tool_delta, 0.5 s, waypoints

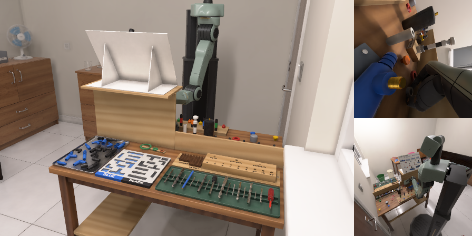R -52 631 1329, -32 82 -47, 82 0 -57, 11, tips 19 35 149, 20 79 151, 8 52 89, -13 49 80. Base. Camera 642, 1 35 94, 100 -2 0

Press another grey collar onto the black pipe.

R495499492501500501489t502518495i503480495m500500496r500500496 B500500500
